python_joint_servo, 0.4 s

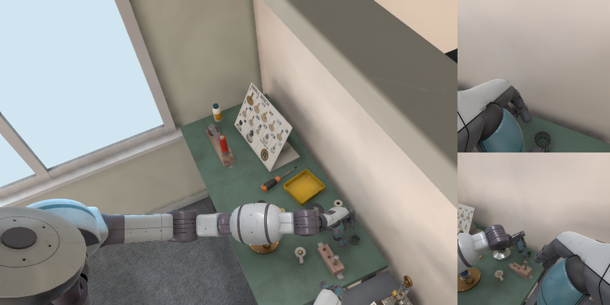R joints 48 57 -22 125 73 -70 40, 595 -194 316, -12 45 -88, 97 26 0, 119, tips 21 -14 152, 30 130 154, 6 130 155. L joints 56 11 -38 75 2 -65 84, 906 32 50, 29 -39 -88, -79 -61 1, 27, tips 24 -26 133, 25 -91 135, 9 -54 93. Torso joints 514. Camera 399 -511 1438, 15 62 -77, 90 -40 -15
right.servo_j([0.837, 0.999, -0.378, 2.182, 1.279, -1.227, 0.703])
right.gripper.move(0.119)
right.move_thumb(0.021, -0.014, 0.152)
right.move_index(0.030, 0.130, 0.154)
right.move_middle(0.006, 0.130, 0.155)
left.servo_j([0.983, 0.199, -0.662, 1.309, 0.041, -1.130, 1.468])
left.gripper.move(0.027)
left.move_thumb(0.024, -0.026, 0.133)
left.move_index(0.025, -0.091, 0.135)
left.move_middle(0.009, -0.054, 0.093)
torso.move(0.514)

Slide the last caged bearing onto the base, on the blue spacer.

right.servo_j([0.835, 0.999, -0.376, 2.181, 1.281, -1.224, 0.702])
left.servo_j([0.993, 0.155, -0.666, 1.222, -0.031, -1.090, 1.524])
left.move_thumb(0.024, -0.025, 0.134)
left.move_middle(0.009, -0.054, 0.092)
